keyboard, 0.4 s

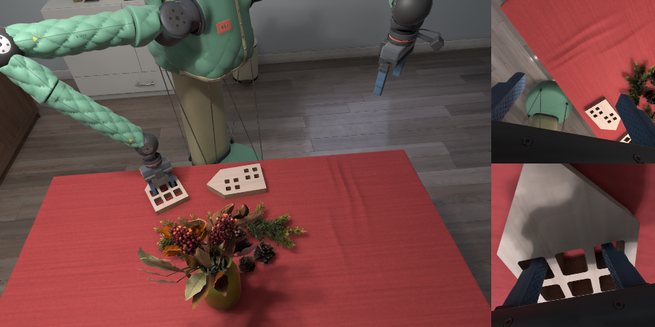R -375 1024 828, 13 97 -22, 86 0 51, 66. L 381 553 817, 0 100 0, -66 0 -75, 110. Camera 1049, -3 73 68, 100 5 0

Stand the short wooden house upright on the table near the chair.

R> f5 s1 L> s1
